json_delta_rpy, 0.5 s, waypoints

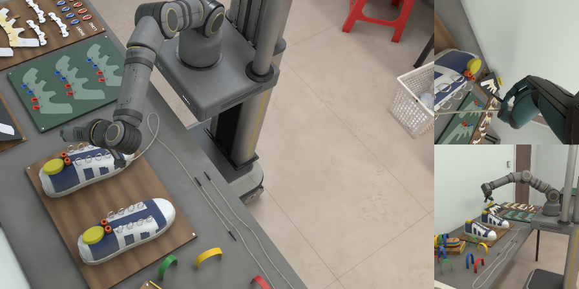R 529 144 1041, -27 -70 -66, 92 -39 4, 0, tips 15 32 90, 16 46 92, 5 38 54. Base. Camera 729 888 2103, -37 -41 -83, -82 56 9

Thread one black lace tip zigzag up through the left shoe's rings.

{"arm": {"position": {"x": -72.1, "y": 0.8, "z": 30.0}, "rotation": {"roll": 24.4, "pitch": -10.2, "yaw": -33.5}, "thumb": {"thumb_x": 0.8, "thumb_y": 3.0, "thumb_z": -1.3}, "index": {"index_x": 0.6, "index_y": -3.6, "index_z": -2.0}, "middle": {"middle_x": 0.0, "middle_y": -0.5, "middle_z": 0.6}}, "base": {"forward": 0.1, "left": 0.0, "turn_left": 0.0}}
